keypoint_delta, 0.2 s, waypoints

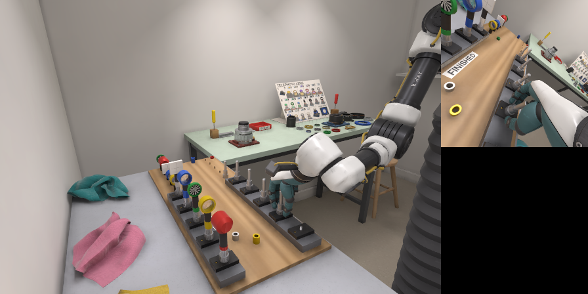R 154 397 604, 0 100 0, -33 0 94, 28, tips 16 24 125, 24 68 126, 6 67 125, -10 42 61, -22 40 54. Base. Camera 459, -1 34 94, 100 4 0

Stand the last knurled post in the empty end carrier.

R500500499498500506501500497t499501500i500499500m500501500r500499504l501498503 B500500500
